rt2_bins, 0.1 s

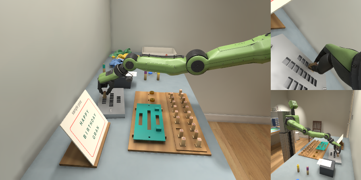R 788 -363 54, 13 -30 -94, 99 1 13, 1, tips 16 36 124, 16 58 125, 7 45 63, -10 43 55. Base. Camera 695 521 482, -6 -90 -42, -100 6 3

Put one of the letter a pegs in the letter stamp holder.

0 128 128 127 128 128 128 255 128 128 128 128 128 128 128 128 128 128 128 128 128 128 128
